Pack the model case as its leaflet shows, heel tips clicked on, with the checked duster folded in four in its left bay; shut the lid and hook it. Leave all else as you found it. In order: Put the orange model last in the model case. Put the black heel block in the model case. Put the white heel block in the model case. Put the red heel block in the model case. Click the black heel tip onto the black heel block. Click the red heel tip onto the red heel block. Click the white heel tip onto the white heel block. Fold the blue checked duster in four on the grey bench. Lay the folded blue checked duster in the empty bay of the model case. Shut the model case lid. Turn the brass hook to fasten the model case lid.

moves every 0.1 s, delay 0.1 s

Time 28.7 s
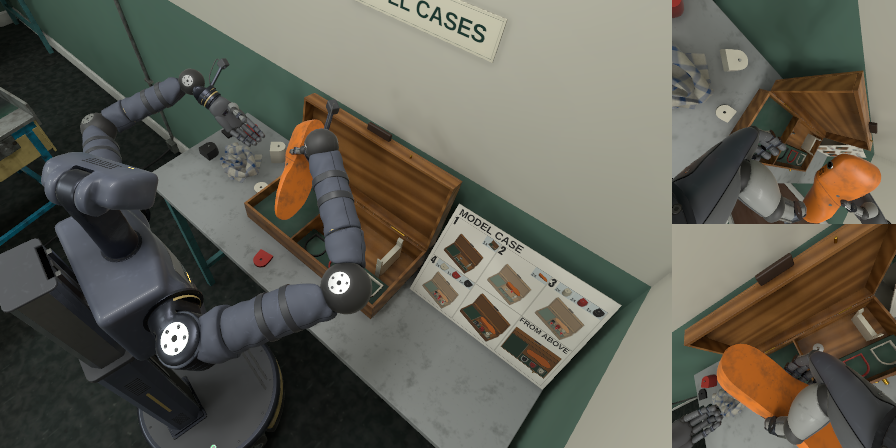C554 R481701448434556551572567519060t516511625i521586625m503586625r488589622l472588609e505675340 L438709487567497426466410473076t515499624i521408625m504408625r487407621l473408608e325712489

R518512495497489487500 L479510516510495515500
R517512495497488486500e500500499 L479511515510495515500
R516512494497488486500e500500498 L479511515510495515500
R516512493497489487500t500552481e501502498 L479510515510496515500
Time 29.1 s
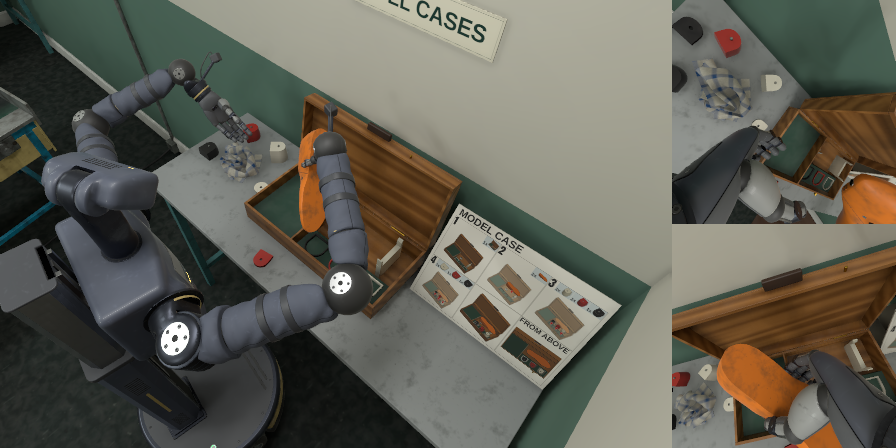C554 R489708445440571537580553529060t516511625i521586625m503586625r488589622l472588609e505676340 L429715494570523432489410459076t515499624i521408625m504408625r487407621l473408608e322709487

R517512493497489487500e501502498 L479510515509496515500
R517513494497488486500e501502498 L480511515509495515500
R516512495497488486500e501502498 L480511515510495515500
R515512494497489487500e501502498 L479510515510496515500
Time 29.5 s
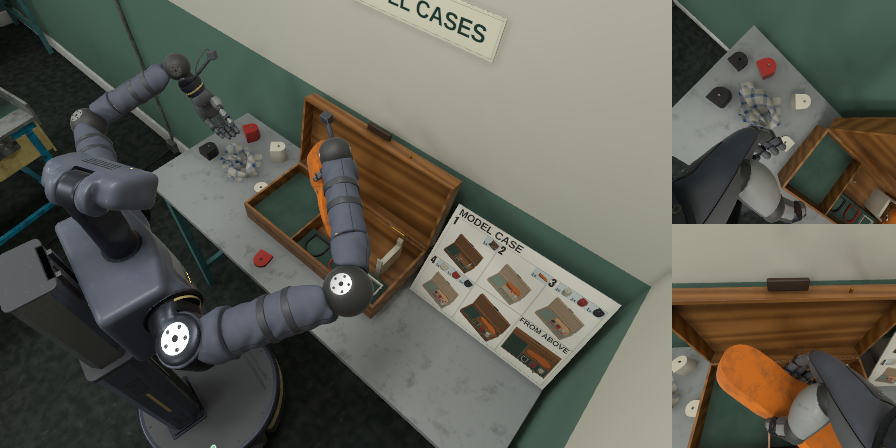C554 R496714442450583524583537542060t515511624i521585625m503586625r488589622l472589609e506677339 L420721501566547441512416447076t515499624i521408625m504408625r487407621l473408608e322708487

R516512494497489487500e501502497 L479511514509496515500
R516513494497488486500e501502497 L480511514509495514500
R516512494497488486500 L481511515510495514500
R515512493497489486500 L480511515510495515500
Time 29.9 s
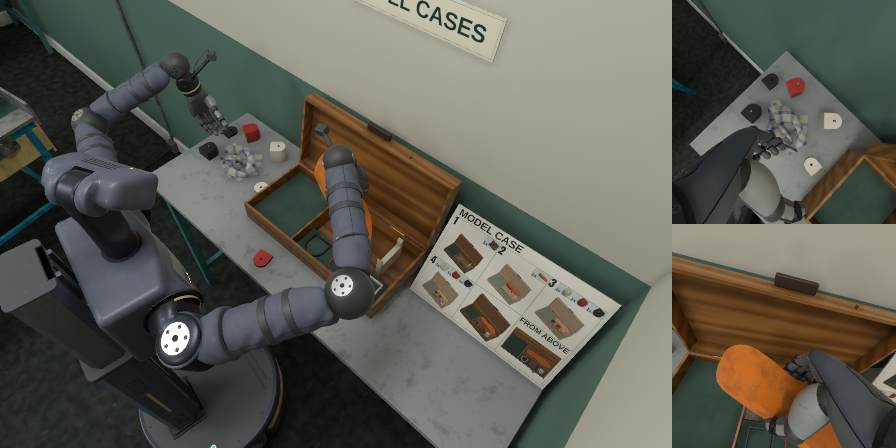C554 R504721439465593513580523555060t515511624i521585625m503586625r488589622l472589609e506678338 L411726508557568454533429438076t515499624i521408625m504408625r487407621l473408608e322707488

R516513493497489486500 L481511515510495515500
R516516493497488486500 L481512515510496515500
R515519494497488487500 L481512514509496515500
R513528494497489488500 L480512514509495515500
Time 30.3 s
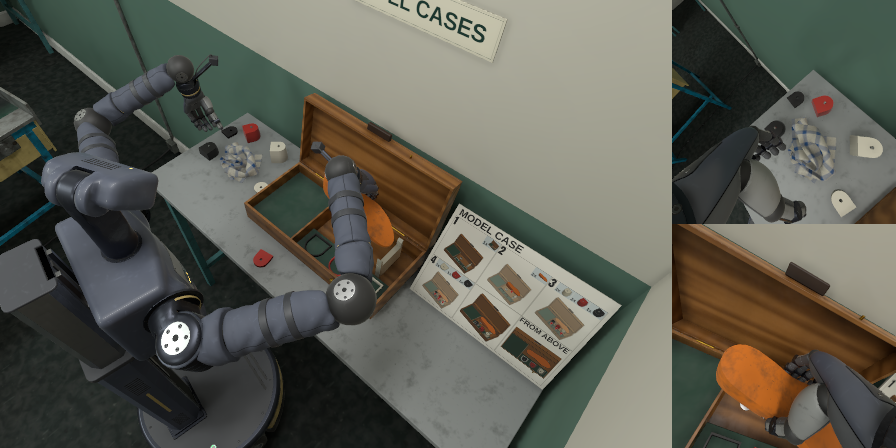C554 R512728436483599504573509568060t515511624i521585625m503586625r488589622l472588609e507680336 L402732516543585468551449431076t515499624i521408625m504408625r487407621l473408608e324708489

R511535495498491489500e504512496 L480512515510495515500
R507535496499495493500e503512498 L481513515510495515500e502497500
R502528499500498497500e502511501 L481513514510495515500e501491499
R500516500e501507501 L481512514509495514500e500489499
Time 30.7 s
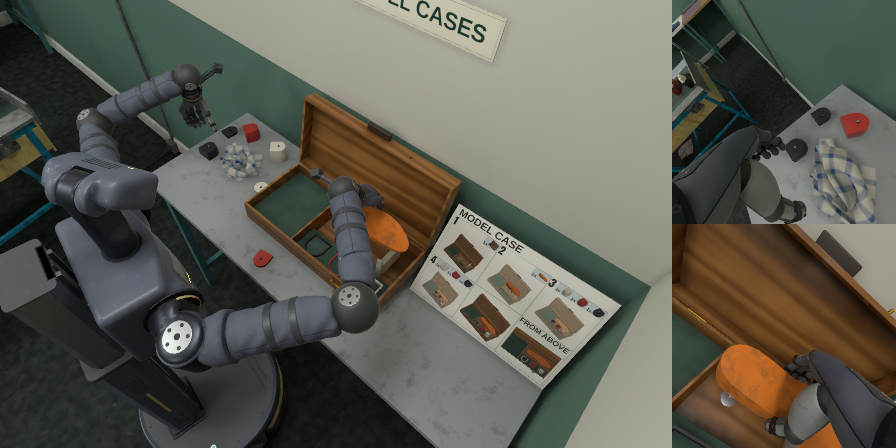C554 R517743434498600500564501577060t515511624i521585625m503586625r488588622l473588609e509686335 L393738523524596483566471430076t515499624i521408625m504408625r487407621l473408608e325708489

Re500501502 L482511514509496513500e501489501
Re500499501 L484510512508496512500e501491501
R499497499e500500500 L487509509506497510500e502493501
Re500500499 L492505505503498506500e501496500
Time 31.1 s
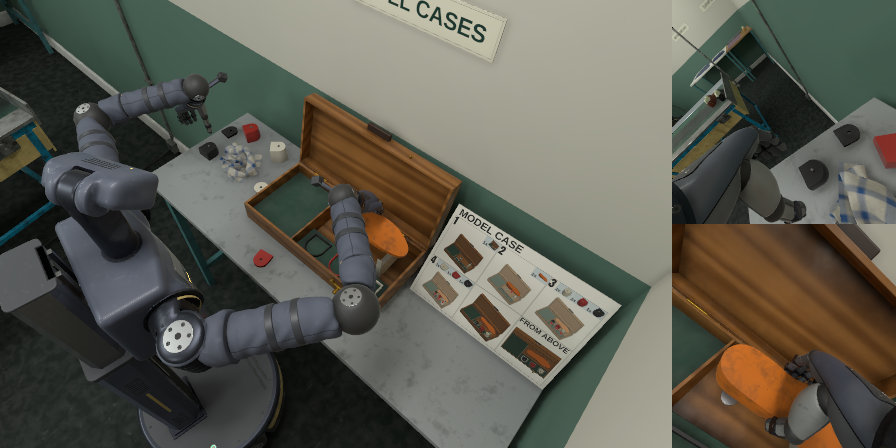C554 R517747434498600500564501577060t515511624i521585625m503586625r488588622l473588609e509688335 L385743529505600497574494432076t515499624i521408625m504408625r487407621l473408608e325704489

hold
hold
hold
hold
hold
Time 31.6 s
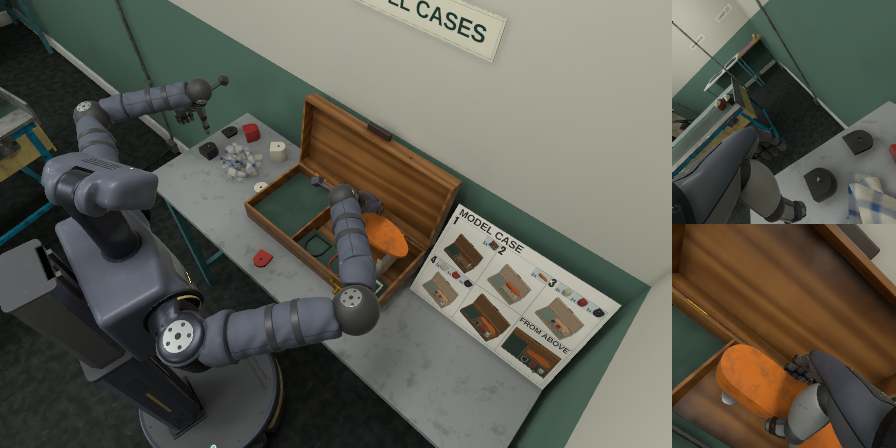C554 R517747434498600500564501577060t515511624i521585625m503586625r488588622l473588609e509688335 L383744531500600500575500434076t515499624i521408625m504408625r487407621l473408608e325703489

R499501500498500499500
R499505501
R499508501
R499509500499501500500
R499509500
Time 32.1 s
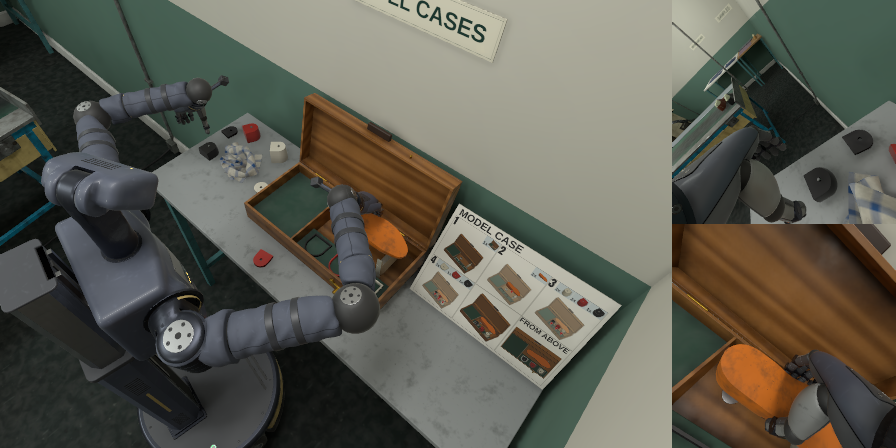C554 R517750435499600499564502577060t515511624i521585625m503586625r488588622l473588609e509689336 L383744531500600500575500434076t515499624i521408625m504408625r487407621l473408608e325703489

R500509500
R500509499 L499500500
R499507499
R499505499r500493500l500494501e500500501
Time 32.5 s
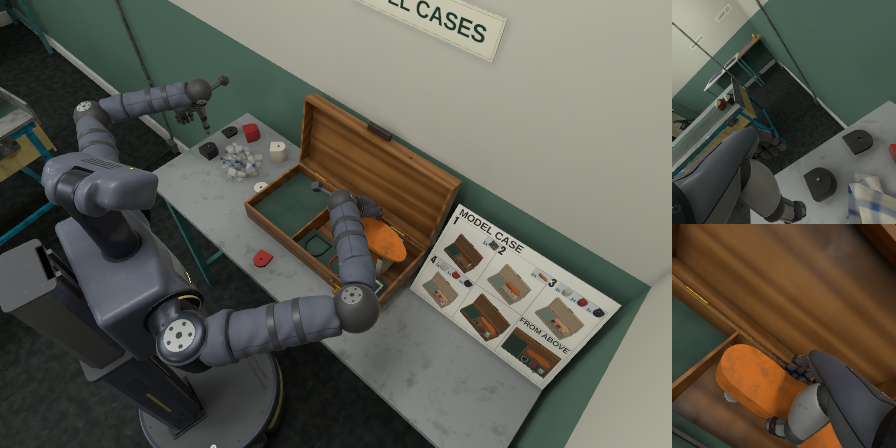C554 R517755435499600498565502576060t515511624i521585625m503586625r488588622l473588609e510691337 L383744531500600500575500434076t515499624i521408625m504408625r487407621l473408608e325703489

R499503499e500500500
R500500500e500500499
Re500500499
hold
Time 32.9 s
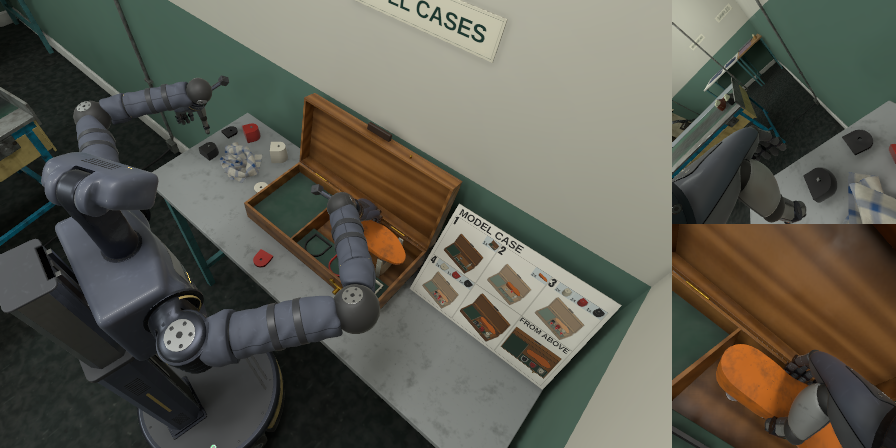C554 R517757435499600498565502576060t515510624i521585625m503586625r488588622l472588609e510692337 L383744531500600500575500434076t515499624i521408625m504408625r487407621l473408608e325703489

R499498499
R499500499t500542489i500477497m501486498r500495500l500495501
Rt499515499i500492500m500495500r500498500l500498500
Rt500499500i500501500m500501500r500501500l500501500
Rt500498500i500502500m500502500r500502500l500502500
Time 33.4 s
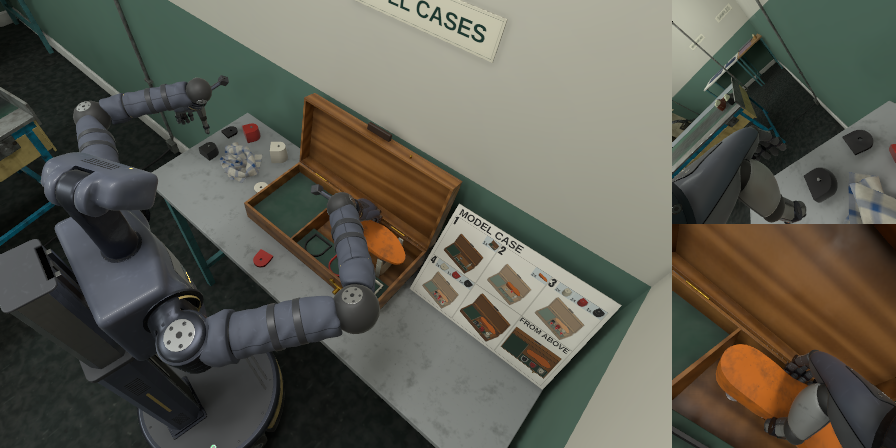C554 R517757435499600498565502576062t516509625i521585625m503586626r488588622l473588608e510692337 L383744531500600500575500434076t515499624i521408625m504408625r487407621l473408608e325703489

Rt499498499i500504500m500504500r500504500l500505500
Rt500497499i500504500m500504500r500505500l500504499
Rt500487499i500511500m500511500r500511500l500508497
Rt500492500i500507500m500507500r500508500l500504499
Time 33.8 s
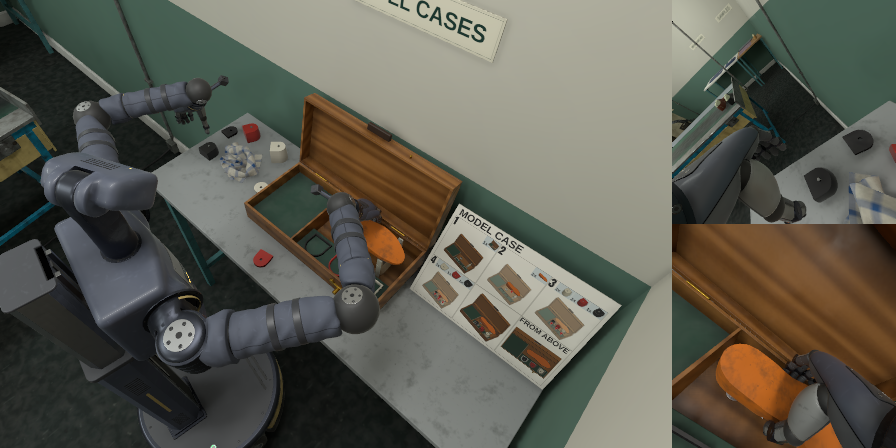C554 R517757435499600498565502576070t516505624i521590625m503590626r488593622l473593608e510692337 L383744531500600500575500434076t515499624i521408625m504408625r487407621l473408608e325703489

Rt499497500i500502500m500502500r500502500l500501500
Ri500496500m501496500r500496500l500497501
Rt500503501r500494500
hold
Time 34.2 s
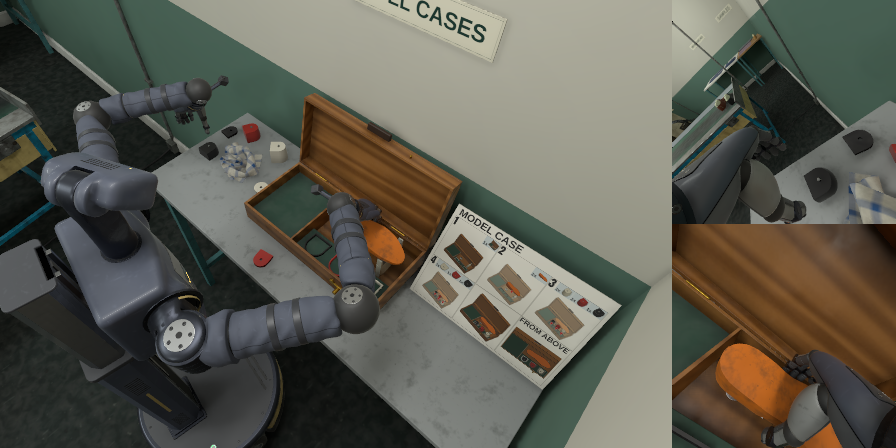C554 R517757434499600498565502576079t515499624i521593626m504594626r488596622l473594607e510692337 L383744531500600500575500434076t515499624i521408625m504408625r487407621l473408608e325703489

hold
Rt500501500l500499501
hold
Rl500500501
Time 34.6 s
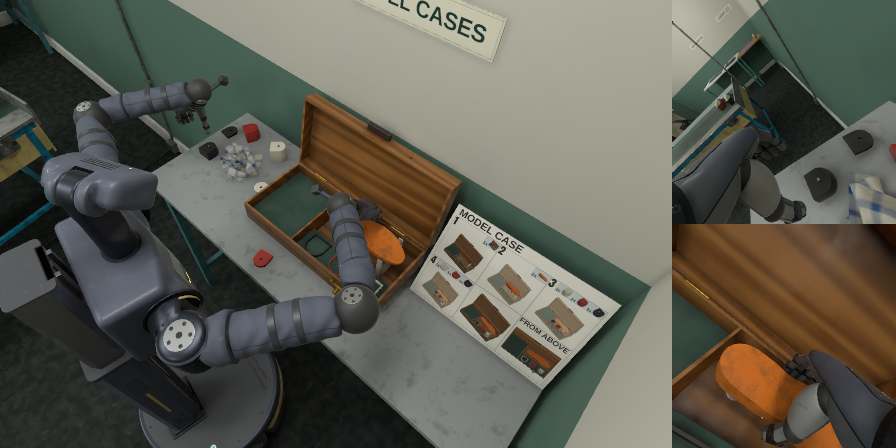C554 R517757435499600498565502576076t515501625i521592626m504593626r488593622l473594607e510692337 L383744531500600500575500434076t515499624i521408625m504408625r487407621l473408608e325703489

hold
hold
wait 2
R501500501
hold
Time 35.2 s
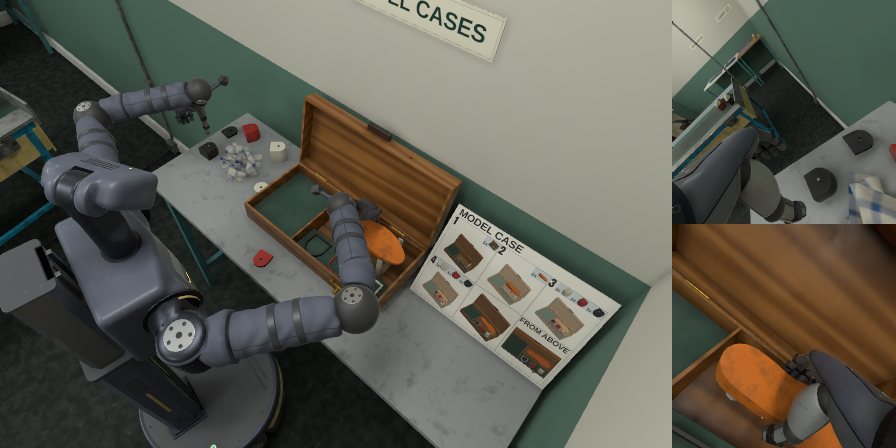C554 R517757435499600498565502576076t515501625i521592626m504593626r488593622l473592608e510692337 L383744531500600500575500434076t515499624i521408625m504408625r487407621l473408608e325703489

R500500500
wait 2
Li500499500
Lt500503500i501496500m501498500r500508500l499500500
Lt500508500i502491500m501493500r501532491l501518503
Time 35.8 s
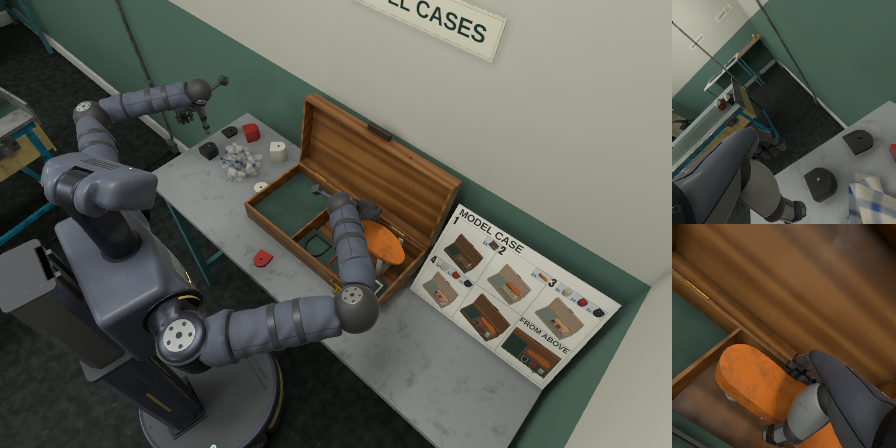C554 R517757435499600498565502576076t515501625i521592626m504593626r488593622l473592608e510692338 L383744531500600500575500434077t515499624i521407625m504408625r487407621l473408608e325703489

Lt500511499i502490499m502489500r502550467l505544491
Lt500510499i502491499m502489500r502541450l507551464
Lr502520459l503531449
Lr501504480
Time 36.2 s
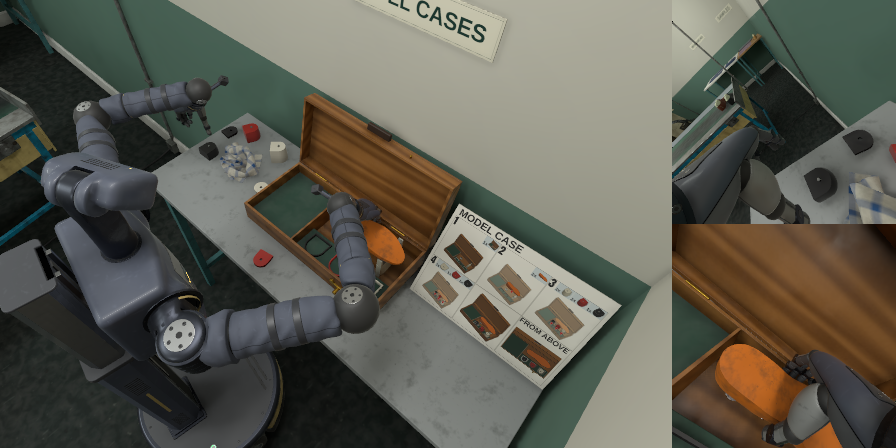C554 R517757435499600498565502576076t515501625i521592626m504593626r488593622l473592608e510692338 L383744531500600500575500434096t515511623i523395624m506396625r489460580l479462587e325703489

Ll500498487
Lm500499500r500499496l501499496
R499491499500499500500 L500507500t500492501i500511501m500508500l501499497
R498474497e498484494 L500519500t500488501i500515501m500512500
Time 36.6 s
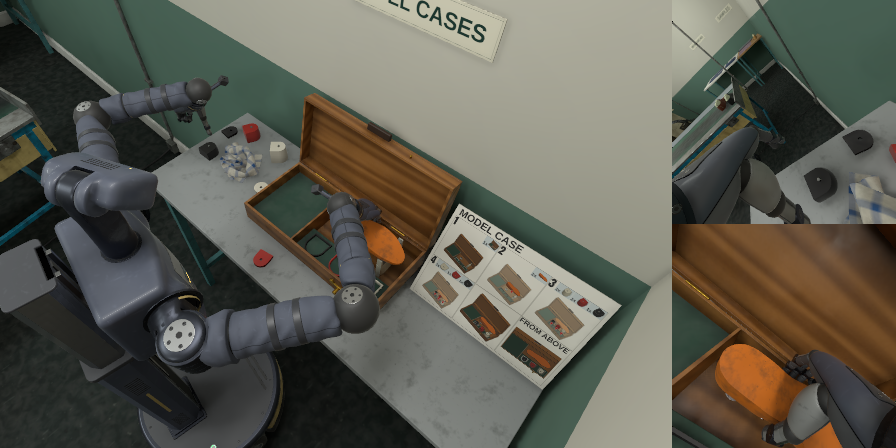C554 R517757435499600498565502576076t515501625i521592626m504593626r488593622l473592608e510692338 L383744531500600500575500434096t515512623i524395624m506394625r490460568l479461561e325703489

R496463488501496500500 L500529499t500487501i500513500m500512500l500500499
R491462476500492500500 L500532499t500488500i500504500m500512500
R486468464500488500500 L500530499t500494500i500505500m500505500
R484475457500485500500 L500526499t500495500m500505500
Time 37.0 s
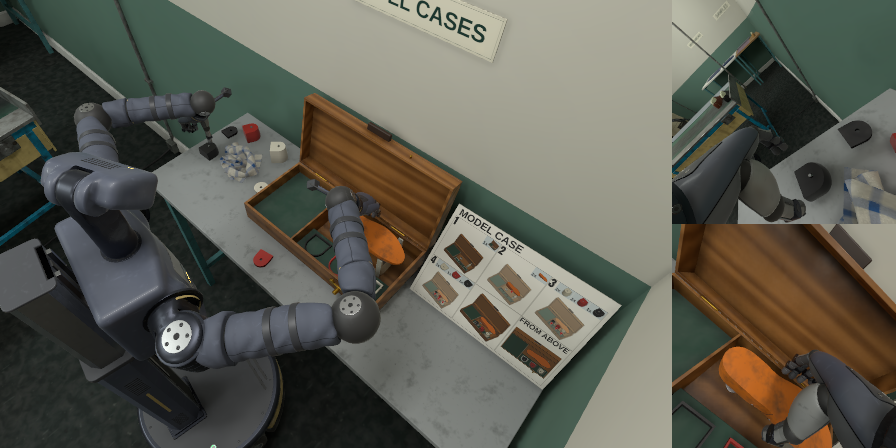C554 R515742428499600498558502582076t515501625i521592626m504593626r488593622l473592608e509686330 L383757531500600500575500434071t515496624i523409625m506410625r490460566l479461560e325705489

R483482453500484500500 L500518499t500494500r500500499
R482483453500484501500e492501448 L500508500t501481499i500508500m500509499r500500497l500500498
R481483453500484501500e488501449 Lt500501500i500501500m500501500r500500499l501500500
R481483453500484500500 Lt500505500i500499500r500500501l500500501
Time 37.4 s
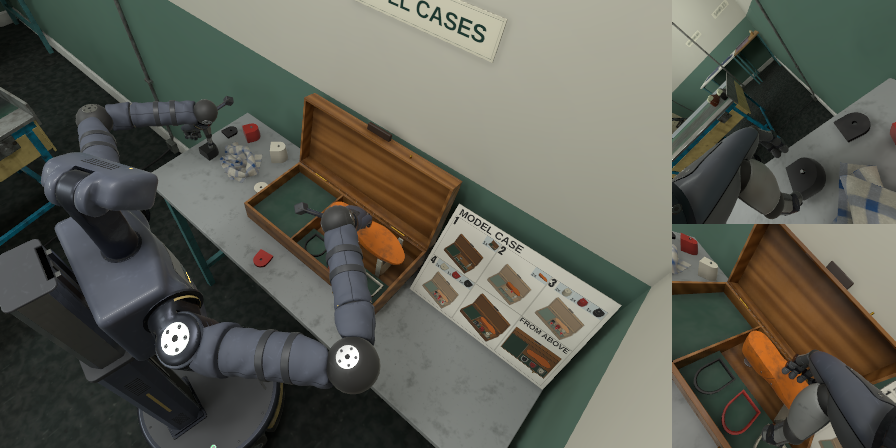C554 R507734408500600499538501593076t515501625i521592626m504593626r488593622l473592608e507685308 L383763531500600500575500434052t516484624i523417625m506416625r490460565l479461559e326706489

R481484453500484500500 Ll500500501
R482483453500484501500 Li500498500
R482483453500484501500
R482483453499484501500
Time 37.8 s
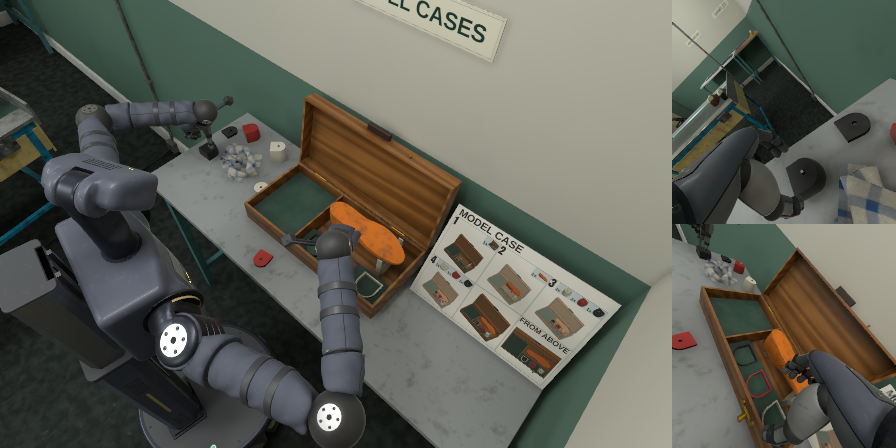C554 R499727388500600500515500599076t515501625i521592626m504593626r488593622l473592608e501689287 L383763531500600500575500434064t515492624i523414625m506414625r490460566l479461560e326706489

R482483453499483501500
R482483453500483500500
R482483454500484500500
R483484455499485501500
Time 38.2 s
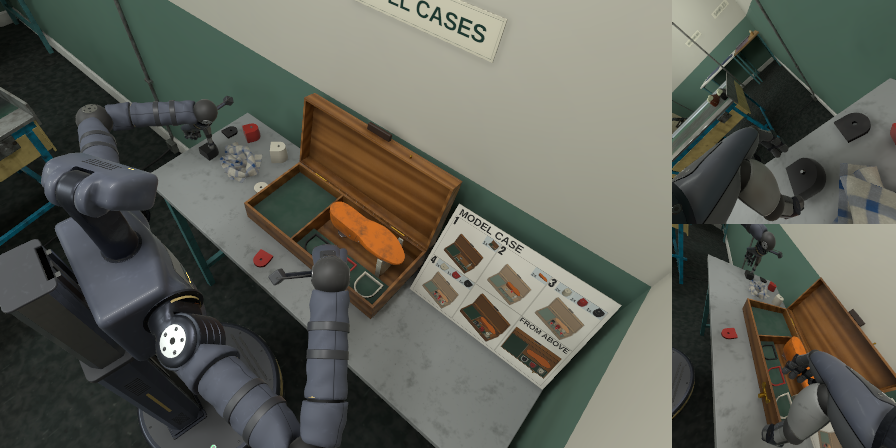C554 R492720368501600501491500600076t515501625i521592626m504593626r488593622l473592608e491696271 L383763531500600500575500434064t515493624i523414625m506414625r490460566l479461560e326706489

R485485459499486501500
R487488466500488501500
R491491477500492501500
R497496489499496501500
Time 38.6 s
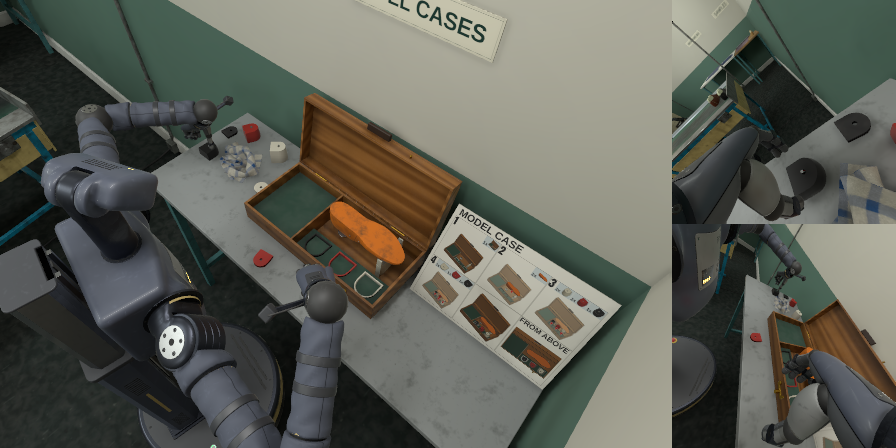C554 R485714352500600501472499596076t515501625i521592626m504593626r488593622l473592608e481702261 L383763531500600500575500434064t515493624i523414625m506414625r490460566l479461560e326706489

R500499498
hold
hold
L500507499
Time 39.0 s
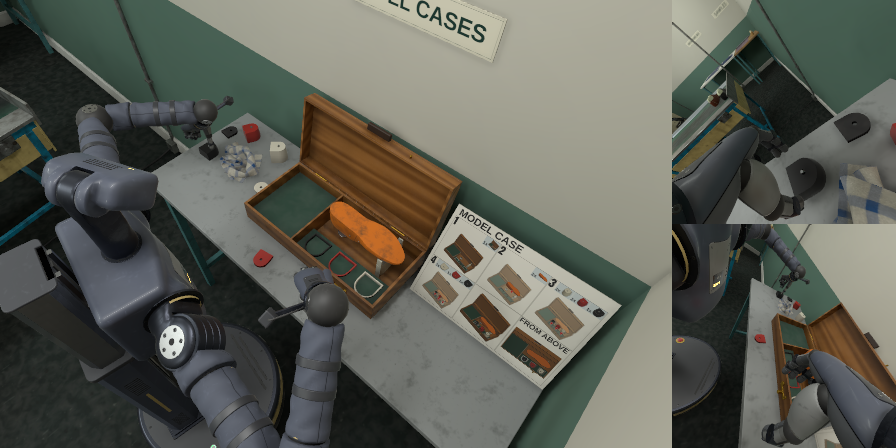C554 R485713350500600500470500595076t515501625i521592626m504593626r488593622l473592608e481703261 L383763531500600500575500434064t515493624i523414625m506414625r490460566l479461560e326706489

L500515499
L500519500
L500519501
L500517500
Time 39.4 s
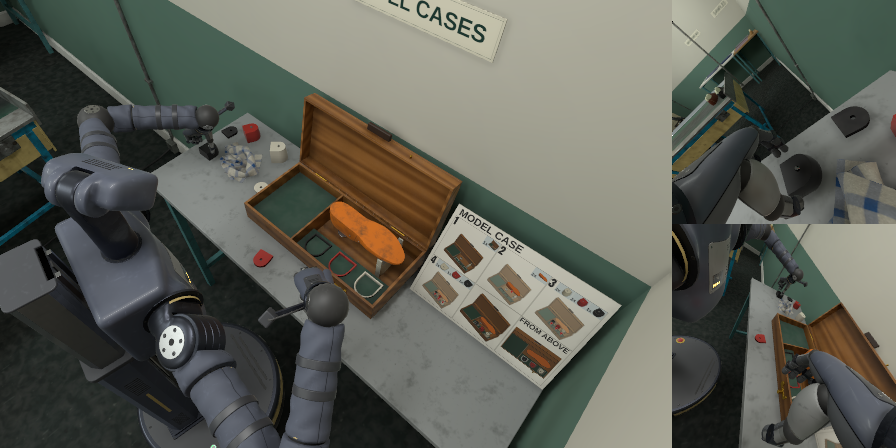C554 R485713350500600500470500596076t515501625i521592626m504593626r488593622l473592608e481703261 L383769531500600500575500434064t515493624i523414625m506414625r490460566l479461560e326707490

L500513500
L500507500
hold
hold
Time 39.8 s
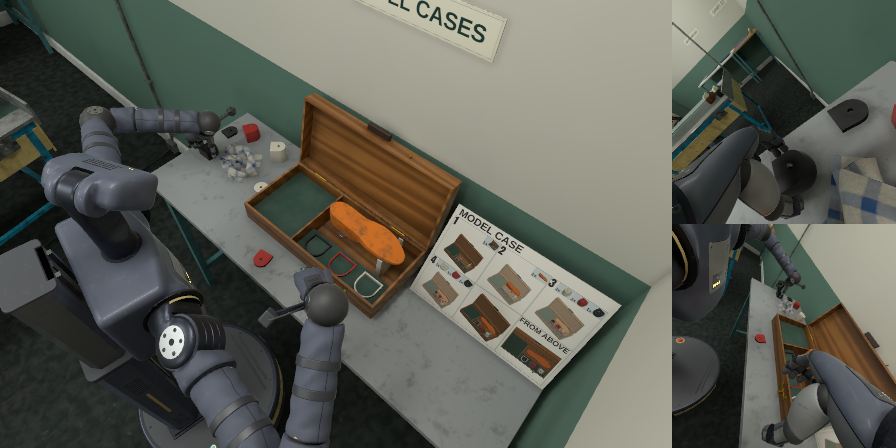C554 R485713350500600500470500596076t515501625i521592626m504593626r488593622l473592608e481703261 L383774531500600500575500434064t515493624i523414625m506414625r490460566l479461560e327708490

hold
Lt500495500i500505500m500505500
hold
Lt500495500i500505500m500505500
Lt500496500i500505500m500505500
Lt500496500i500505500m500505500
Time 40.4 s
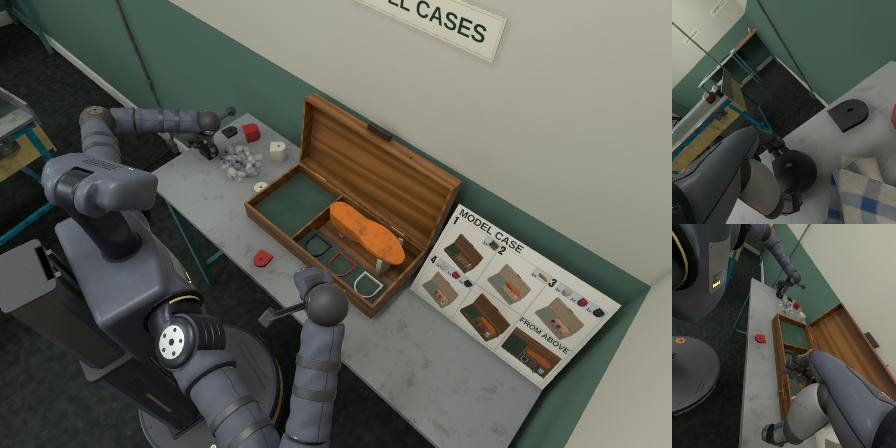C554 R485713350500600500470500596076t515501625i521592626m504593626r488593622l473592608e481703261 L383774531500600500575500434054t515488624i523419625m506419625r490460566l479461560e327708490

Lt500501500i500505500m500502500
Lt500491499i500503500m500503499r500500499l500500499
Lt501480497i499507499m500508498r500500497l501500497
Lt502472495i499511498m500511497
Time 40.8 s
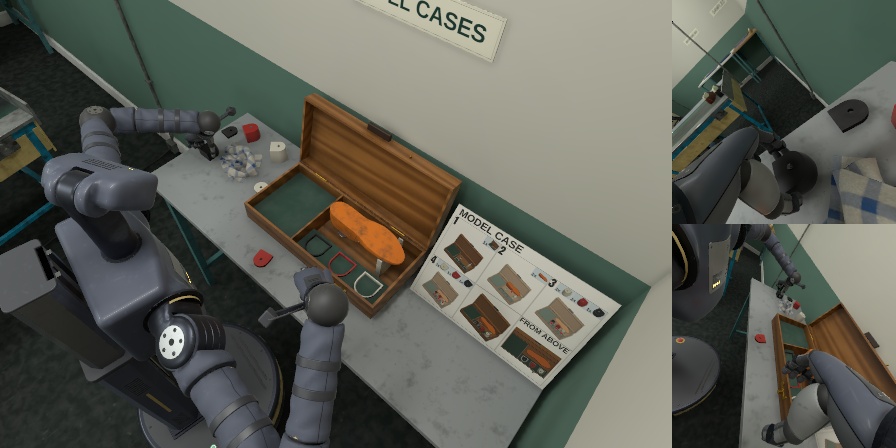C554 R485713350500600500470500596076t515501625i521592626m504593626r488593622l473592608e481703261 L383774531500600500575500434051t515487624i524421626m506421625r490460566l478461559e327708490

Lm500512497r500500497l501499497
L500491500t502473495i499514498m499514497r500500497l501500497
L500474500r500500497l500500498
L502458498500502500500r500500497l500500498
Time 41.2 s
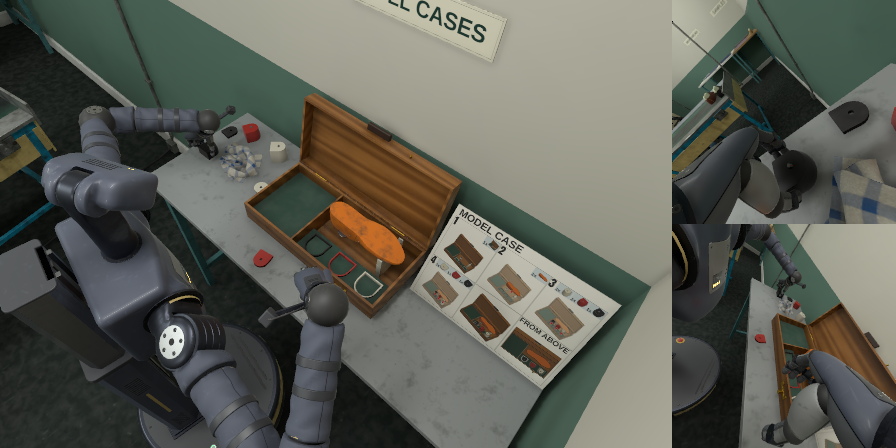C554 R485713350500600500470500596076t515501625i521592626m504593626r488593622l473592608e481703261 L383771531500600500575500434049t515485624i523422625m506422625r490460562l479461555e327708490

R500500499 L504450495500504500500
L509456489501509500500t502473494r500499497l500499498
L516471483500514500500e500493501
L521485480500517500500e502495501
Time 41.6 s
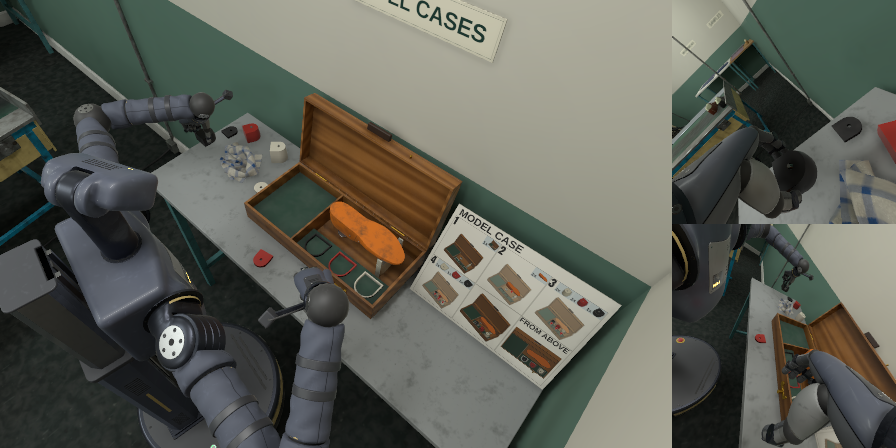C554 R485713350500600500470500596076t515501625i521592626m504593626r488593622l473592608e481703261 L386753528500600501568500427049t515485624i523422625m506422625r490460558l479460553e325705489

L522494479500519500500r500499498l500499498e503498501
L521499478500519500500e503500501
L521500478500519500500e503500502
L521500478500519500500r499498499l500499500e504499502
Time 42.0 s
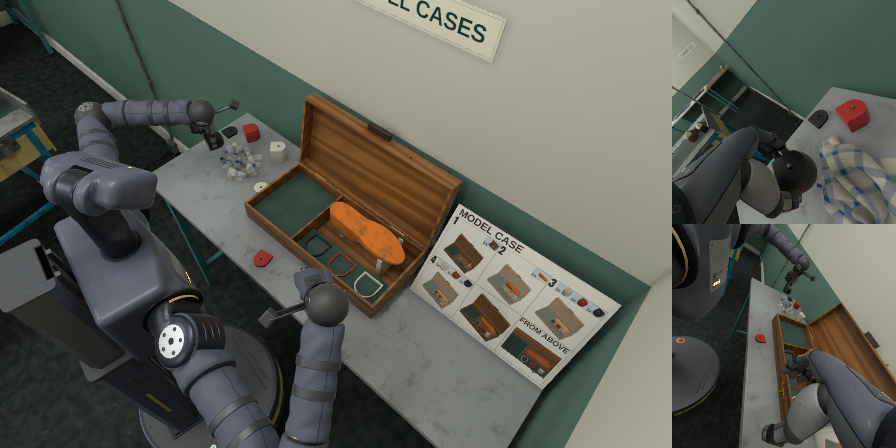C554 R485713350500600500470500596076t515501625i521592626m504593626r488593622l473592608e480702260 L395750518500600501545501411049t515485624i523422625m506422626r490459556l478459551e326704490

L522500478500519500500e505499502
Re500500500 L522500479499518500500e506499503
L521500479499518500500e506500502
L521499479500519500500e506500502
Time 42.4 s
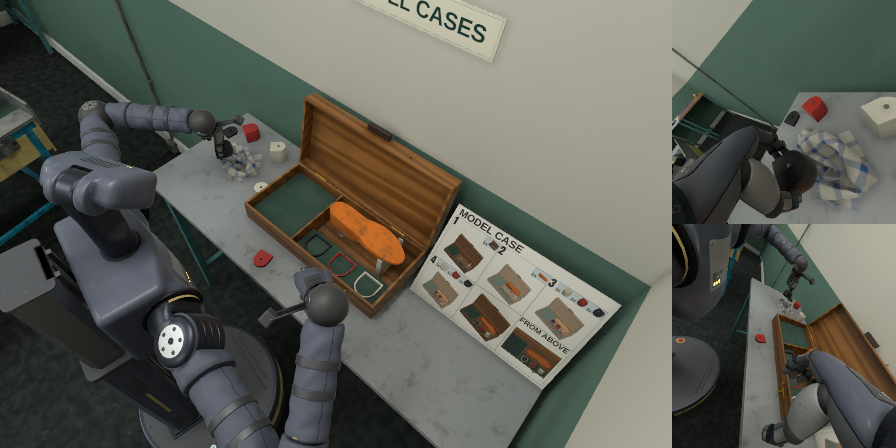C554 R485713350500600500470500596076t515501625i521592626m504593626r488593622l473592608e480702260 L404750509500600500519500402049t515485624i523422625m506422626r490457556l478458551e328704491

L521499478500519500500e507500502
L521500478500518500500e508499503
L522500478500518499500e509498503
L522499479500519499500
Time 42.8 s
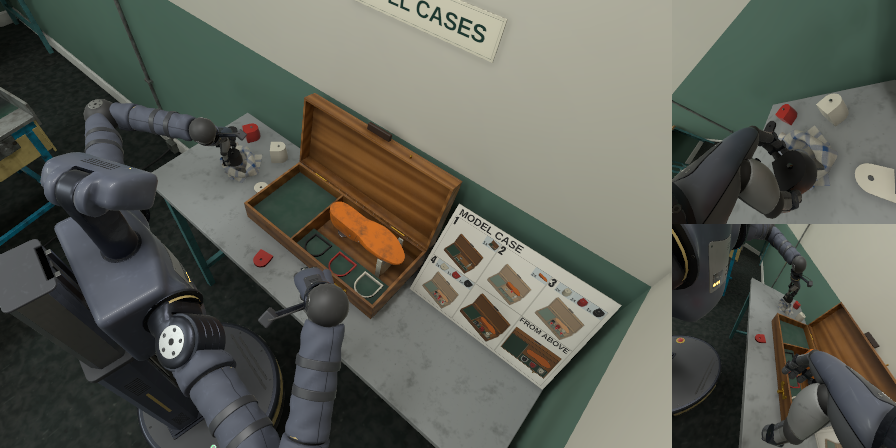C554 R485713350500600500470500596076t515501625i521592626m504593626r488593622l473592608e480702260 L414750500500600501491501400049t515485624i523422625m506422626r490457556l478458551e332703492

L521500479500519500500
L521499478500519500500
L521499478499518500500
L521500478499518500500
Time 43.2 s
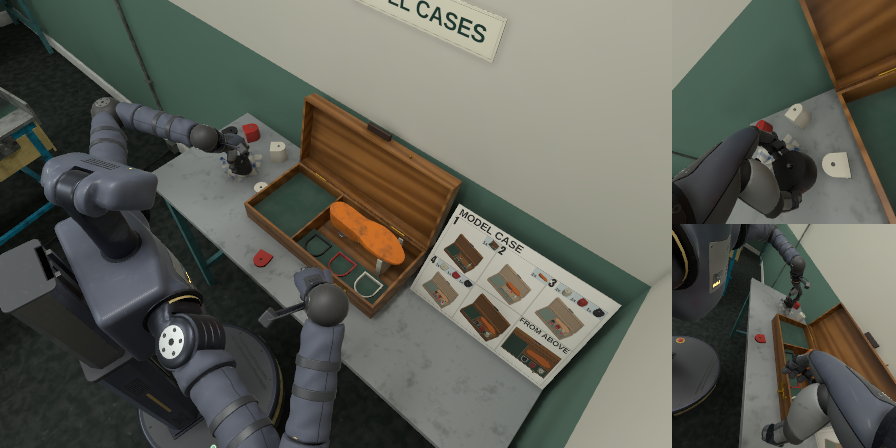C554 R485713350500600500470500596076t515501625i521592626m504593626r488593622l473592608e481702261 L423750491500600501463501407049t515485624i523422625m506422626r490457556l478458551e336703494

L521500479500519500500
L516500484500515499500
L508500492
hold
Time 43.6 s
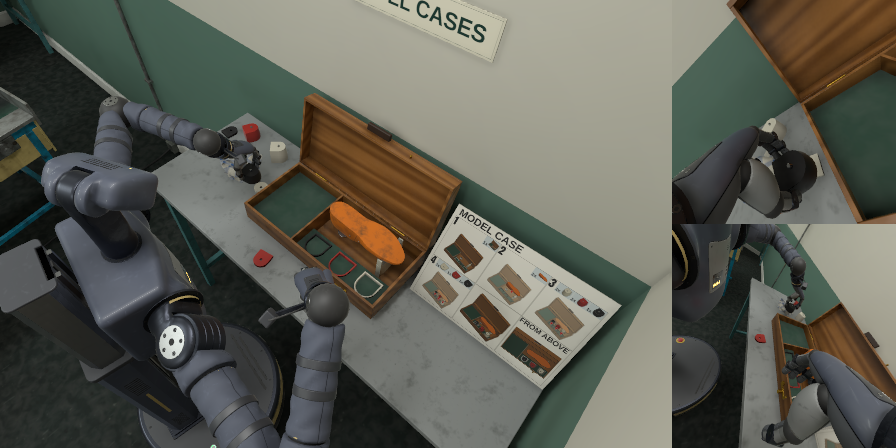C554 R485713350500600500470500596076t515501625i521592626m504593626r488593622l473592608e480702261 L431750483500600500443500418049t515485624i523422625m506422626r490457556l478458551e342703495

L500499500500500500500
hold
hold
L508499492500508500500t501473494m500514496
L517499483500515500500
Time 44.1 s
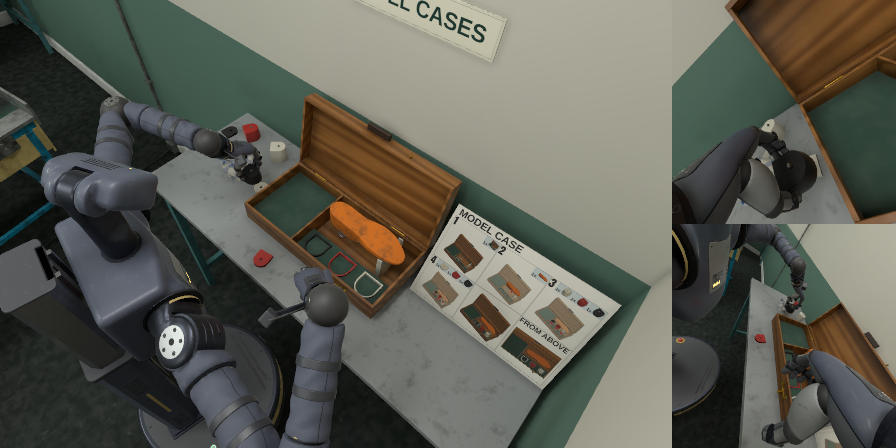C554 R485713350500600500470500596076t515501625i521592626m504593626r488593622l473592608e480702261 L431750482500600500442500419049t515485624i523422625m506422625r490457556l478458551e342703495

L522500478500518500500e517496503
L522500478500519500500
L521500478500519500500
L521500478500519500500
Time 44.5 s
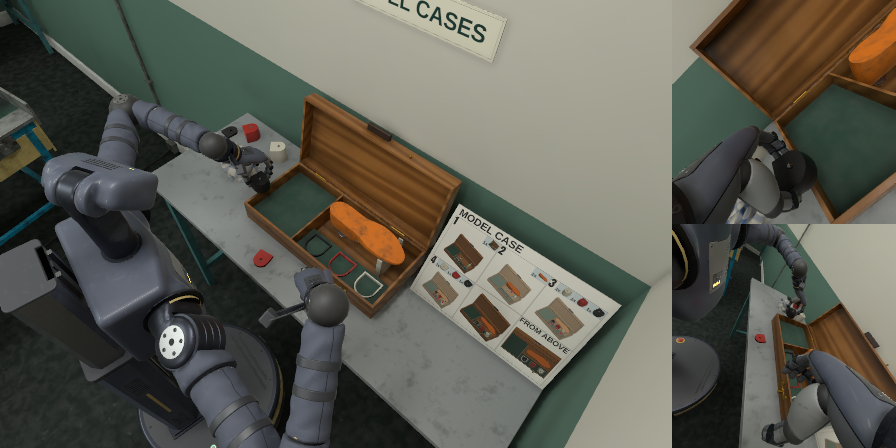C554 R485713350500600500470500596076t515501625i521592626m504593626r488593622l473592608e480703261 L440750474500600501422500437049t515485624i523422625m506422625r490457556l478458551e348702497

L521499478500519499500
L521499479499518499500
L521500479499518500500
L521500478500519500500
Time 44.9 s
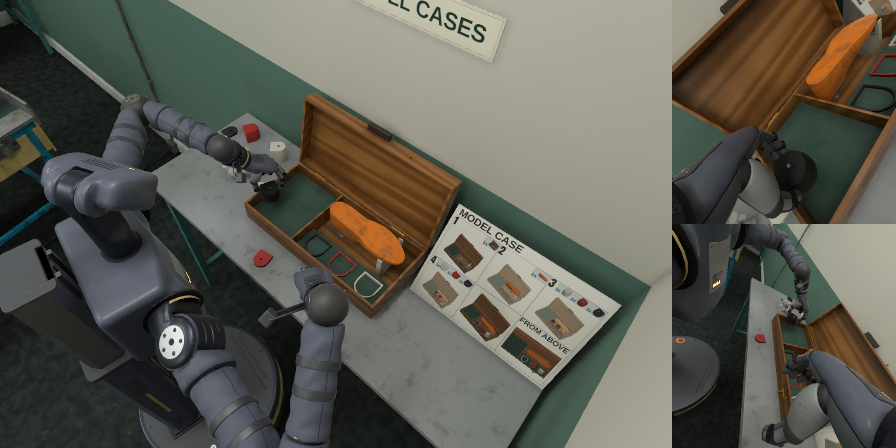C554 R485713350500600500470500596076t515501625i521592626m504593626r488593622l473592608e481703261 L450750464500600500408500461049t515485624i523422625m506422625r490457556l478458551e356703497

L521500478500519500500
L521499479500518500500e522497499
L521499479500518499500e522496498
L521499478500519499500
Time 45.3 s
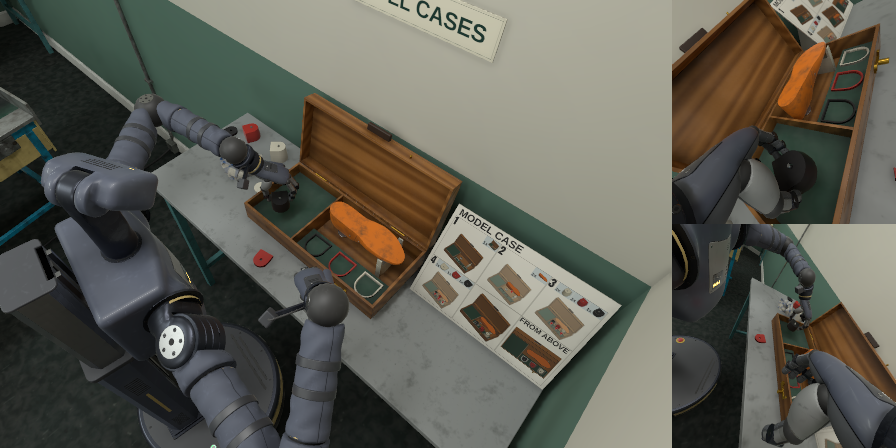C554 R485713350500600500470500596076t515501625i521592626m504593626r488593622l473592608e481703261 L459750455500600501401500488049t515485624i523422625m506422625r490457556l478458551e366703497

L521500478500519500500
L522500479500519500500
L521500479499518500500
L521500479499518500500
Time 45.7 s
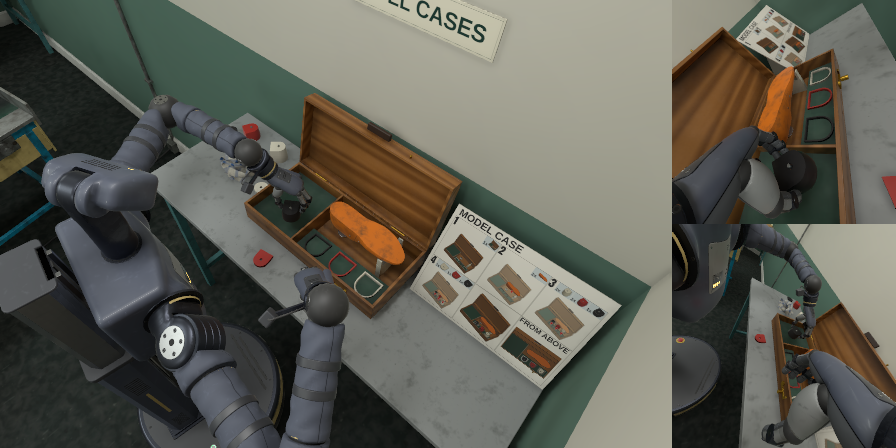C554 R485713350500600500470500596076t515501625i521592626m504593626r488593622l473592608e481703261 L468750446500600501401500517049t515485624i523422625m506422625r490457556l478458551e377702496

L521499479500518499500
L521499478500519499500
L521500478500519500500
L521502479500518500500e528503489
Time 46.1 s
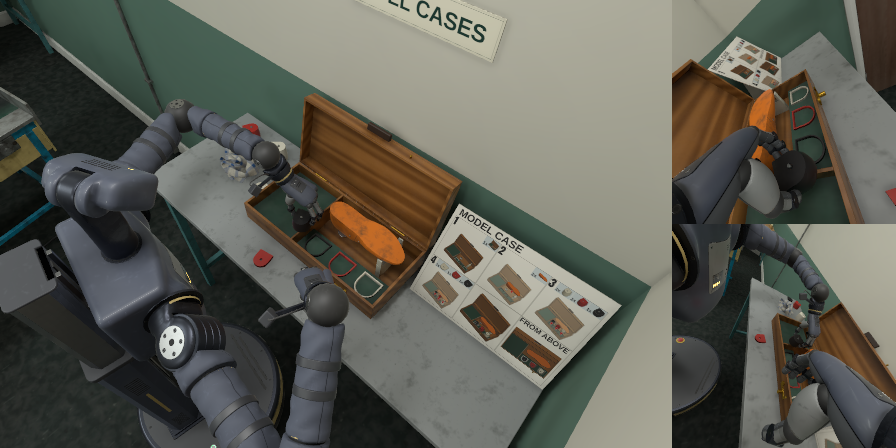C554 R485713350500600500470500596076t515501625i521592626m504593626r488593622l473592608e481703261 L478750436500600500410500544049t515485624i523422625m506422625r490457556l478458551e388704493

L520508479500518500500e528507487
L519516481500517499500e525513487
L513524487500512499500e519515489
L507526493500506500500
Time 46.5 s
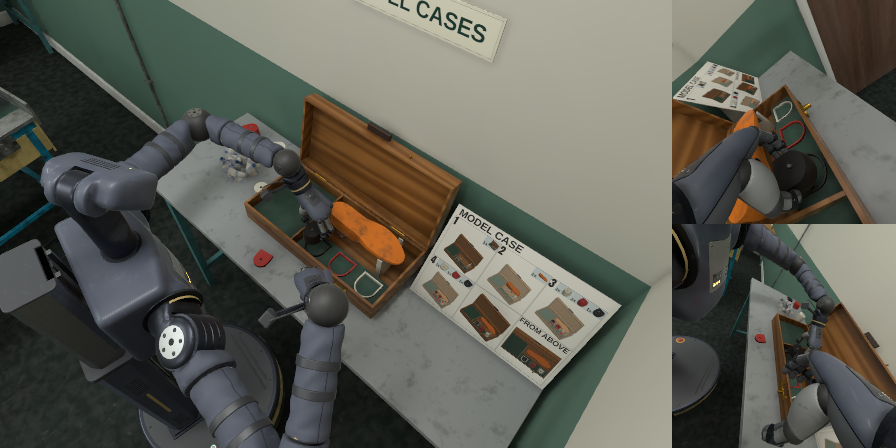C554 R485713350500600500470500596076t515501625i521592626m504593626r488593622l473592608e480702260 L486755428500600501424500565049t515485624i523422625m506422625r490457556l478458551e401707487

L502517497
L500506500
hold
hold
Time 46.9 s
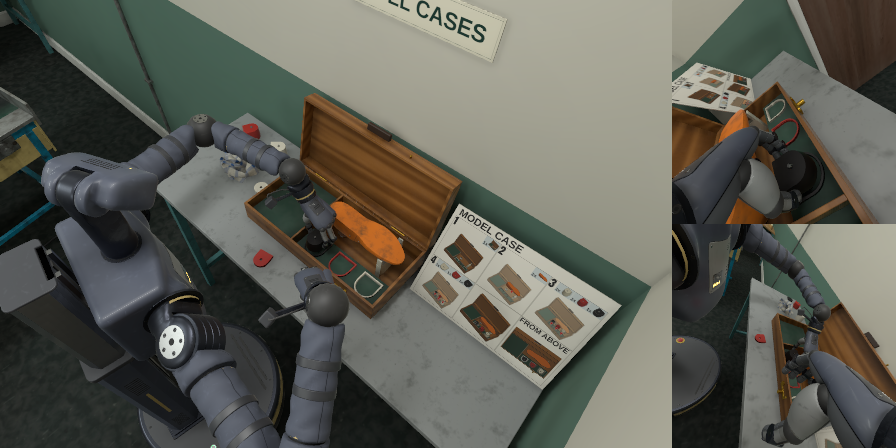C554 R485713350500600500470500596076t515501625i521592626m504593626r488593622l473592608e481703261 L487761427500600500426500567049t515485624i523422625m506422625r490457556l478458551e403711486

L500502499
L500505499
L499507499
L500507500
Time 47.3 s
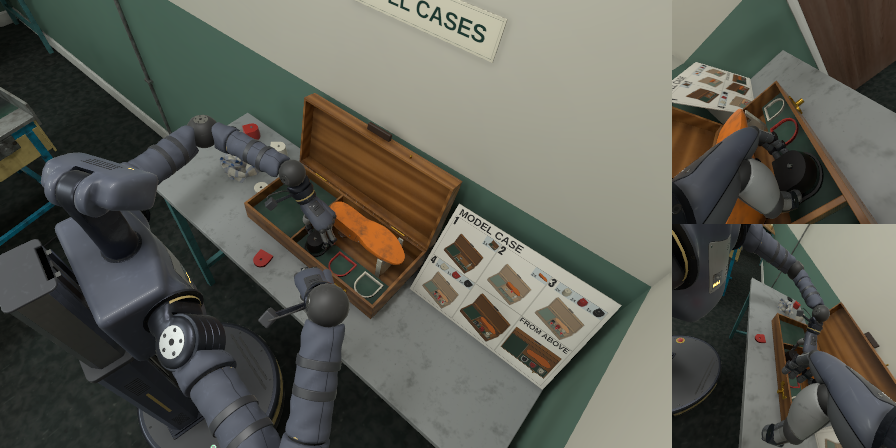C554 R485713350500600500470500596076t515501625i521592626m504593626r488593622l473592608e481703261 L487763426500600500426500567049t515485624i523422625m506422625r490457556l478458551e403712486

L500506500
L500505500
hold
hold
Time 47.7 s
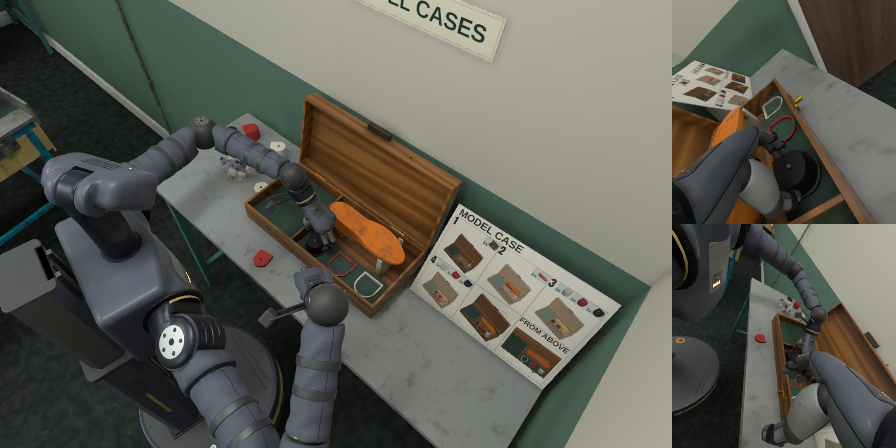C554 R485713350500600500470500596076t515501625i521592626m504593626r488593622l473592608e481703261 L487765427500600500426500567049t514485624i523422625m506422625r490457556l478458551e403713485

hold
Lt502479497i499510499m500510498
Lt501493499i500503499m500504499
Lt500501500i500499500m500499500
Lt500502500i500498500m500498500
Lt500503500i500497500m500497500
Lt500504500i500496500m500496500
hold
Lt500502500i500499500m500499500r500501502l500501501
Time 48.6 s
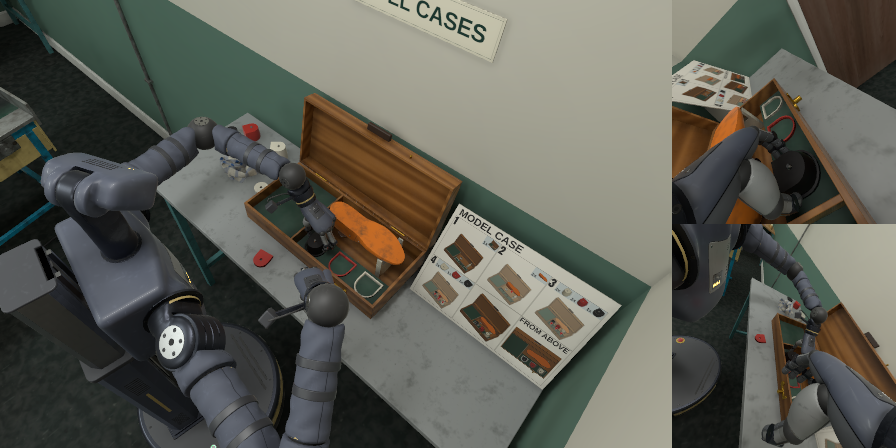C554 R485713350500600500470500596076t515501625i521592626m504593626r488593622l473592608e480703261 L487765426500600501426500567056t514489624i523418625m506418626r490457556l478458551e403713485

Lt501500500r500502506l501502505
Lt501499500r500501504l500501503
Lr500503504l501502505
Lt500499500r500502504l500500503
